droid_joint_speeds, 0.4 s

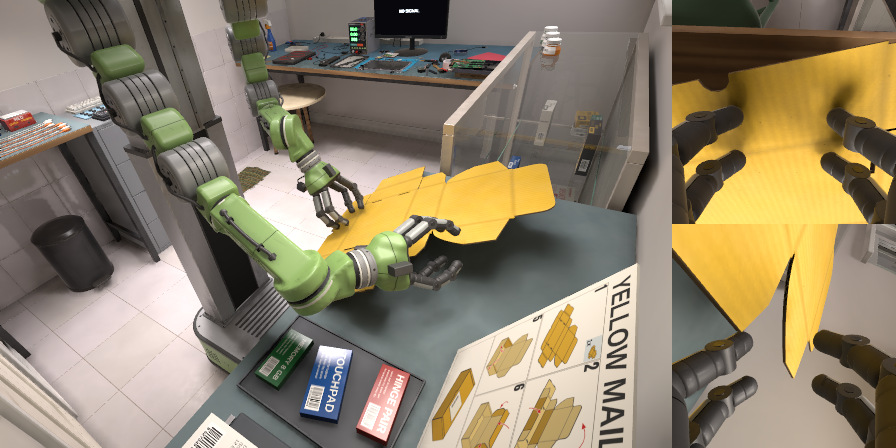R joints 13 45 -1 36 107 -81 -98, 762 -112 118, 54 82 -16, -26 35 90, 42, tips 19 -29 147, 18 29 146, -18 29 146, -18 -29 146. L joints -36 -42 60 80 -1 -80 -27, 464 32 -6, 61 0 -79, -1 100 0, 58, tips 19 37 146, 18 -37 146, -18 -37 147, -18 37 147. Torso joints 735. Base. Camera 895 -583 544, -48 63 -61, 83 54 -10

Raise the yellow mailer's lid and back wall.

[0.00, 0.01, 0.00, -0.01, 0.00, 0.00, -0.01, 0.67, 0.000, 0.000, 0.000, 0.000, 0.000, 0.000, 0.000, 0.000, 0.000, 0.000, 0.000, 0.000, 0.16, 0.01, 0.14, 0.11, 0.09, -0.11, -0.20, 0.10, -0.002, 0.051, -0.002, 0.000, -0.055, -0.004, 0.000, -0.029, 0.000, 0.000, 0.027, 0.000, 0.000, 0.000, 0.000, 0.000]
